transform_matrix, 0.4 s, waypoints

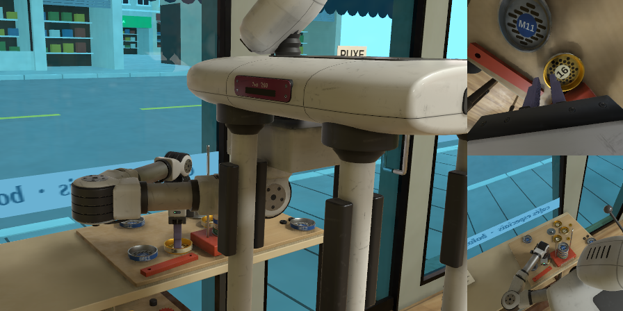R 551 44 51, 1 0 -100, 86 -50 0, 20. Base. Camera -591 682 583, 79 -57 -21, -58 -81 1
matrix: 0.502 0.865 0.005 0.551 0.865 -0.502 0.004 0.044 0.006 0.002 -1.000 0.051; gripper: 0.020
base: 0.000 0.000 0.000

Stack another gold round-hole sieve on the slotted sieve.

matrix: 0.502 0.865 0.006 0.551 0.865 -0.502 0.004 0.043 0.006 0.003 -1.000 0.036; gripper: 0.000
